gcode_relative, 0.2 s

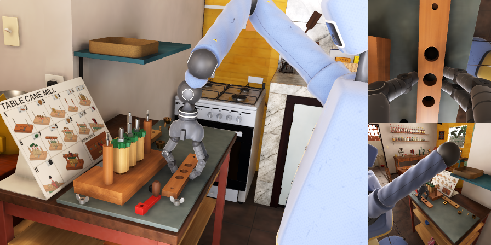R 521 39 34, 0 0 -100, -97 -25 0, 42, tips 0 -32 176, 15 33 178, -15 33 178. Base. Camera -29 1018 573, 47 -82 -32, -85 -52 6

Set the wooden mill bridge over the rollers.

G91 G1 X0.1 Y0.1 Z12.4 A0.0 B0.0 C0.0 S27.5
M100 (thumb) 0.0 2.7 -1.5
M100 (index) 0.0 -2.0 -1.0
M100 (middle) 0.0 -3.3 -1.2
